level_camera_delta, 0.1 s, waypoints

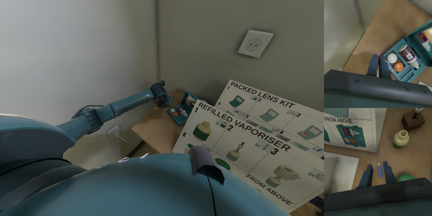R 548 523 21, 15 82 56, 96 1 -28, 28. L 20 512 468, 18 89 41, 93 -2 -36, 7. Base. Head 17 49. Camera 578, 0 75 66, 100 0 0

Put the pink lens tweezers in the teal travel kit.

R500500500500500500500 L541491475500529499497 B500500500 E496499
